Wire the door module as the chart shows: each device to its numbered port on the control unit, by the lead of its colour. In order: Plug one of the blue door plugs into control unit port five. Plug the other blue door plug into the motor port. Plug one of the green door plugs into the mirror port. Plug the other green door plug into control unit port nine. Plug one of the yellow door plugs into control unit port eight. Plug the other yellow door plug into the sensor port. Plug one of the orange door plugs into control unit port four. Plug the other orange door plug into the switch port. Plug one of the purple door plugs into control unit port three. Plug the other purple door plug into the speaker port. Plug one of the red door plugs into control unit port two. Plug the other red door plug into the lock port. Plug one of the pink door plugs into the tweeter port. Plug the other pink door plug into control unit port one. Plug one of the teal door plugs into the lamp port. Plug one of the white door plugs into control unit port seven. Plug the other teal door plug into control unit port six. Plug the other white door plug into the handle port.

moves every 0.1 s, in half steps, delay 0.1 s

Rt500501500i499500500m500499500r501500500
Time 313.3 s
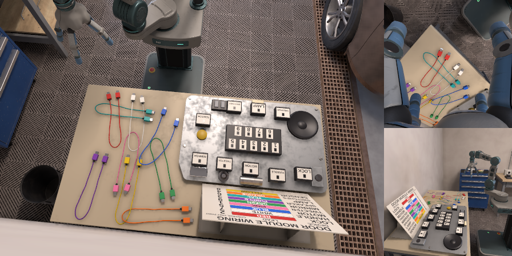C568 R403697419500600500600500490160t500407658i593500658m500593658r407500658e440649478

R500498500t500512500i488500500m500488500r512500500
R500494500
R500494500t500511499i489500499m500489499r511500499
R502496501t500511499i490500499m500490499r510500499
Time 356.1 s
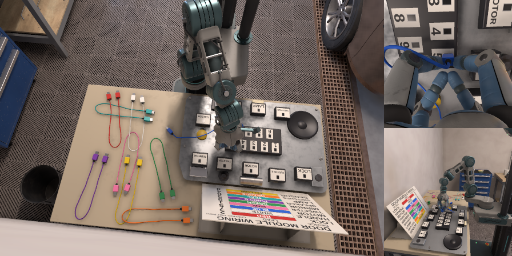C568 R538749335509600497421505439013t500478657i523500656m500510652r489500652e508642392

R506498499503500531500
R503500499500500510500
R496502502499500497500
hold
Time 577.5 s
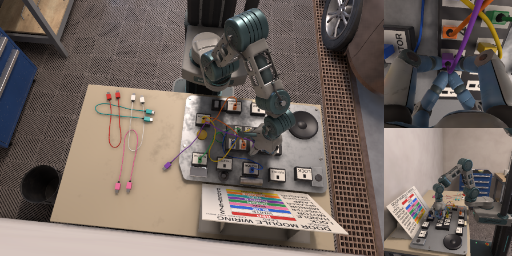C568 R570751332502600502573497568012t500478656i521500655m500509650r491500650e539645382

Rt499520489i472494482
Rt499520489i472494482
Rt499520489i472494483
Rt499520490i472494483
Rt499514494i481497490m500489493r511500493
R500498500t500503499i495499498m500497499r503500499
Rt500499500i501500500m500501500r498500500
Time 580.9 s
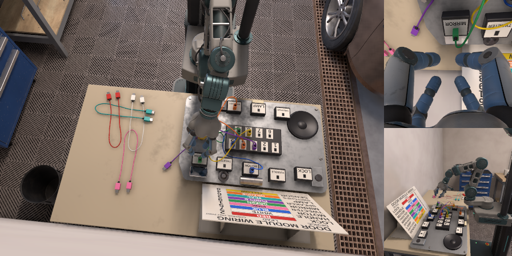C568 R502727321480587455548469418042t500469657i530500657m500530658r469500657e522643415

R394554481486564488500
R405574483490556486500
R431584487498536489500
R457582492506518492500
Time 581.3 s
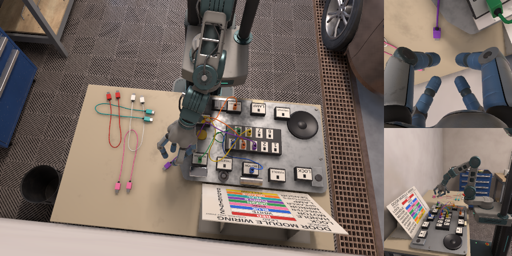C568 R483737318470586459509459409042t500469657i530500657m500530658r469500657e519642403

R482564497507504493500
R496542499505498496500
R500520500503498499500
hold
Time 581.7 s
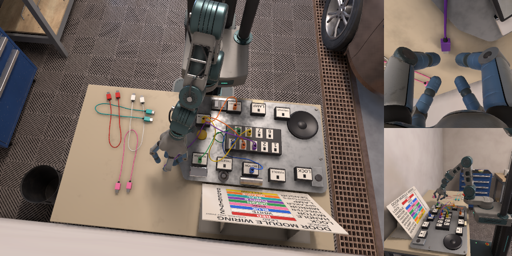C568 R477751317472589464500463407042t500469657i530500657m500530658r469500657e513643389

R501500498
hold
hold
R495510497497500501500
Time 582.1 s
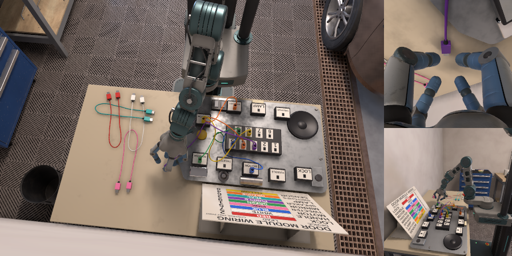C568 R477751317472589465500463407042t500469657i530500657m500530658r469500657e513643388

R489522495493500500500
R489532495490500500500
R494532498492500502500
R499530502494500501500
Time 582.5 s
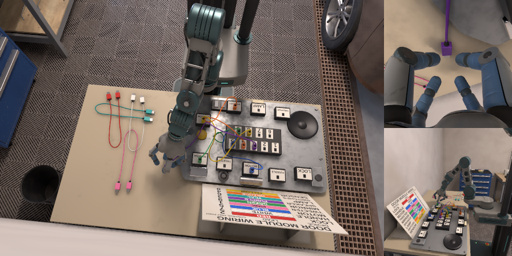C568 R475755316471588461500459409042t500469657i530500657m500530658r469500657e511644385

R500524500
R500518500
R502514501t500506500i495500500m500494500r506500500
R503508502t500512500i489500500m500488500r512500500
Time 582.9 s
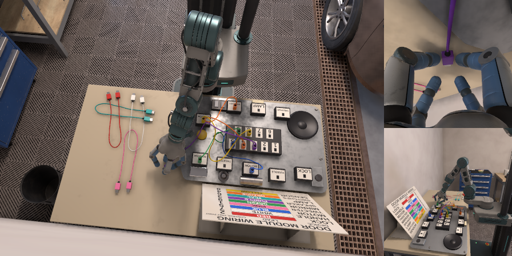C568 R475761316471586459500457410041t500470657i530500657m500530658r470500657e509645380

R502504504t500512500i489500500m500488500r512500500
R503502502t500503500i497500500m500498500r505500500
R503504502t500505496i489500494m500492495r507500495
R502504501t500512492i477500487m500483489r516500489
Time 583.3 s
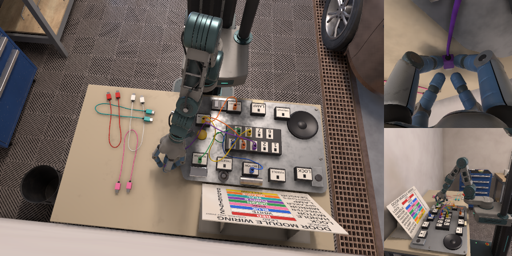C568 R476762316471586459500457410023t500478659i525500659m500520658r480500657e509645380

Rt500517490i471500482m500476484r522500485
Ri473500484m500483489
Rr512500492
Rr511500493
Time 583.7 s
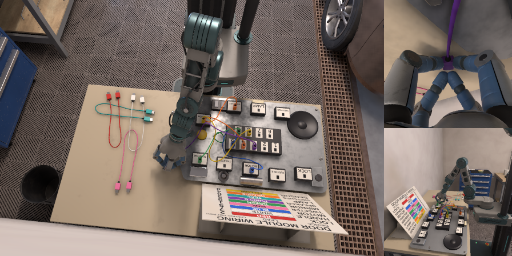C568 R476762317471586459501457410011t500479656i523500656m500509650r490500650e509645379

hold
hold
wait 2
Rt500510495i483500492m500493496r507500496
Rt500502499i497500499m500499499r501500499
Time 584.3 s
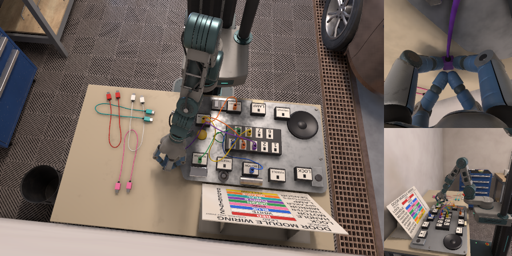C568 R476762317471586459501457410011t500479656i523500656m500509650r490500650e509645379

Rt500498500i502500500m500502500r498500500
Rt500497500i503500500m500503500r497500500
Rt500496500i503500499m500503500r497500500
R500500500t500497500
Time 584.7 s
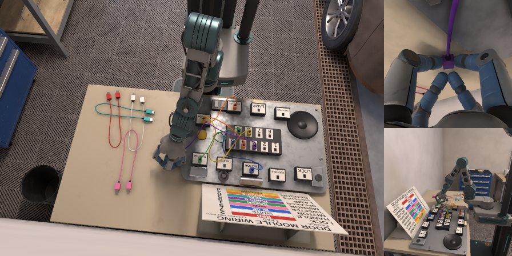C568 R476762316471586459501457410017t500476656i527500657m500512651r487500651e509645379

hold
hold
Rt500498501
Ri499500500
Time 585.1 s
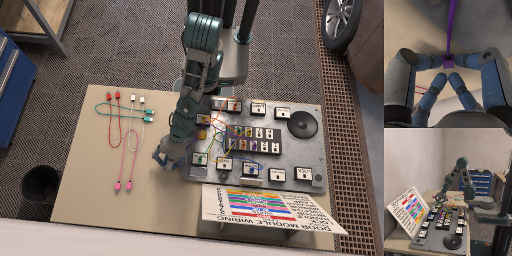C568 R476762316471586459501457410020t500475656i528500656m500514651r486500651e509645379

Rt500497501
hold
hold
R498494499507498497500t500494501i501500500m500508502r493500502
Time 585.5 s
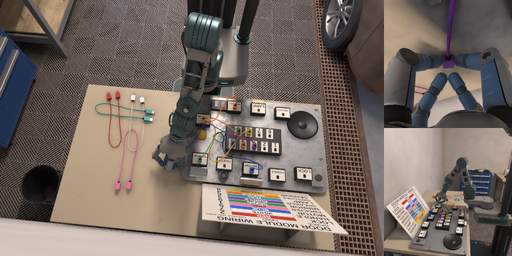C568 R476762316471586459501457410020t500474656i527500656m500514651r486500651e509645380

R498488496511498495500t500493502i502500501m500512505r489500505
R496488495511498495500t500496501m500512505r488500505
R499492494509498497500t500500501i502500501m500509504r491500504
R499502497507498497500t500501500m500506502r494500502
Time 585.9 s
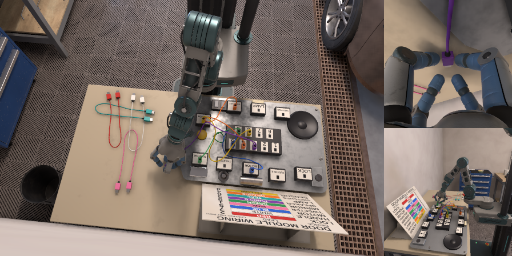C568 R476760316474589464501463407037t500468658i529500657m500524655r476500655e508645381

R500512500t500501500
R500514500i501500500r498500501
R502510501t500507500i494500500m500495501r504500501
R504508501t500511500i488500500m500489500r510500500
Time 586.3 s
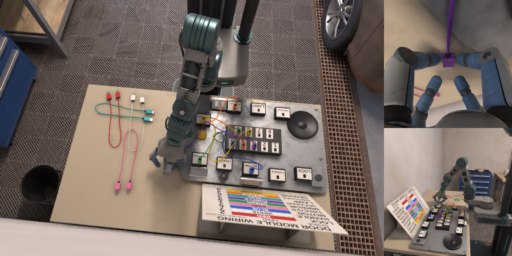C568 R475762316475591466501465406040t500470657i530500657m500529657r471500657e507646379

R504508501t500511500i488500500m500488500r512500500
R504506501t500501499i495500498m500496498r504500498
R503506502t500506495i484500491m500489493r511500493
Rt500514491i474500484m500480487r519500487
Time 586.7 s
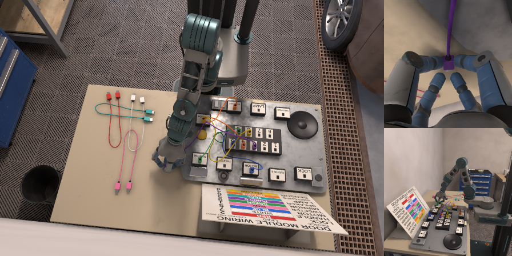C568 R476762316475591466501465406022t500478658i525500659m500519657r481500657e508646378

Rt500516491i472500483m500480486r520500487
Rt500515492m500487491r513500492
Rt500509496i481500490m500496498r504500498
Rm500496498
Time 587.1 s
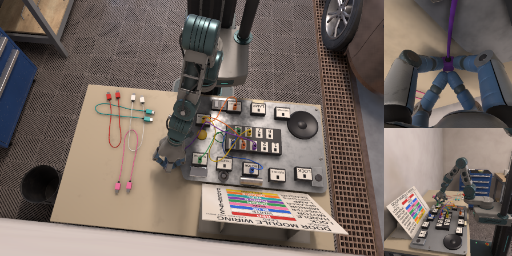C568 R476763317475591466501465406011t500479655i523500657m500509650r490500650e508646378

Rt500512495i478500488m500493496r507500496
Rt500514493i475500485m500490493r510500493
Ri474500484m500489492r512500492
Rt500513493i475500486m500491494r510500494
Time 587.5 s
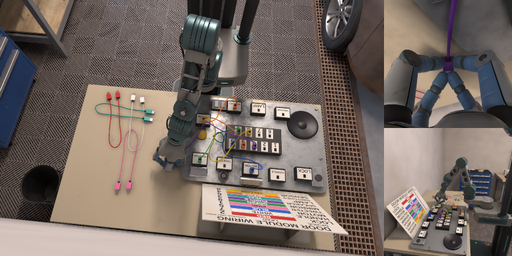C568 R476763317475591466501465406011t500479655i523500657m500509650r490500650e508646378

Rt500508496i482500490m500497498r503500498e492500502
Re482500502
R500502500e478500504
Ri482500491r504500498e477500506
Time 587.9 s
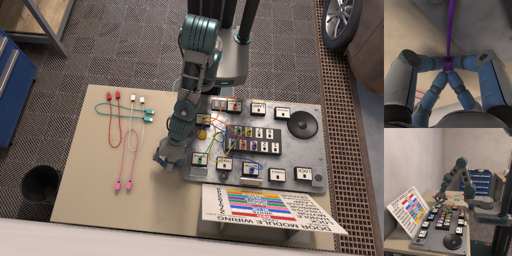C568 R476763316475591466501465406013t500478655i523500656m500510650r489500650e505646379

Re475502507
Rt500510496i479500489m500494497r507500497e477502506
Rt500512495i476500487m500491495r509500495e477502506
Rt500514493i473500485m500488493r512500493e477502506
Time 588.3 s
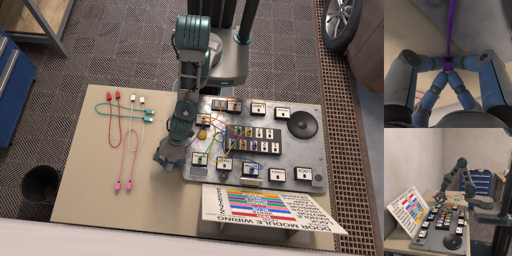C568 R476763317475591466501465406013t500478655i523500656m500510650r489500650e501646380

Rm500489493e475504507
Rr511500493e477506508
Re479506510
Re479508510
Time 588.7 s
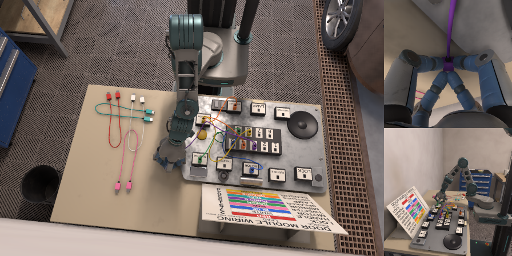C568 R476763317475591466501465406011t500479655i523500656m500509650r490500650e497647382

hold
Re483510510
Rt500512494i475500486m500491494r510500494e480512515
Re480514515
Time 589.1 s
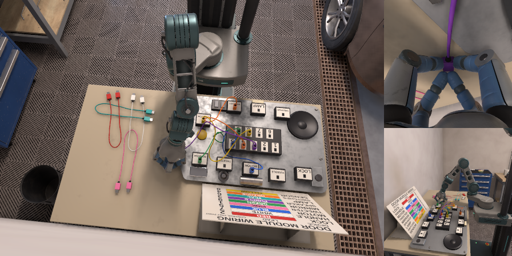C568 R476763316475591466501465406011t500479655i523500656m500509650r490500650e493648383

Rt500511496i477500488m500493496r507500496e485512514
Re487514515
Rt500509496i480500489m500496497r505500497e487514518
Rt500511495i477500488m500493496r507500496e490516515
